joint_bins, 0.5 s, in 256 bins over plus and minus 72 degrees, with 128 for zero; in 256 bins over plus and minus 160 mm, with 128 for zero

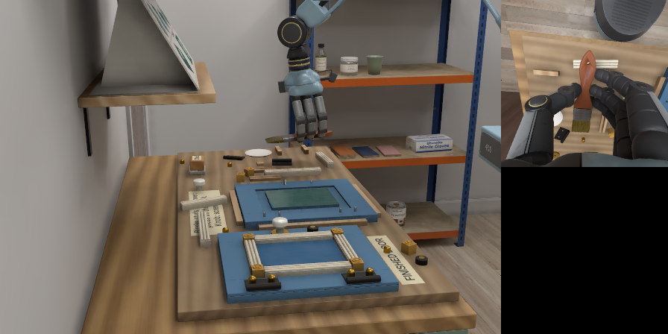R joints 47 32 21 105 -17 54 -116, 574 -332 105, -14 2 -99, -15 99 4, 12, tips 0 -17 175, 30 25 177, 0 18 177, -30 26 177. Torso joints 530. Base. Camera 743 1292 507, 0 -95 -30, -100 1 -1

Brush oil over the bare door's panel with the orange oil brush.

135 142 127 113 128 123 117 0 128 128 128 128 128 128 128 128 128 128 128 128 128 128 128 128
